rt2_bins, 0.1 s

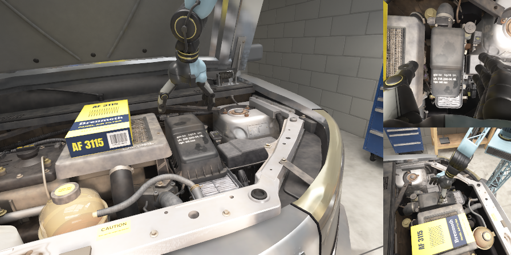R 326 785 1030, 32 32 -89, 71 -71 0, 139, tips 0 -82 176, 30 80 178, 0 80 178, -30 80 178. Camera -305 395 1240, 80 47 -37, 48 -87 -8

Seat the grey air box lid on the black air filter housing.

0 130 130 122 128 128 128 20 128 128 128 128 128 128 128 128 128 128 128 128
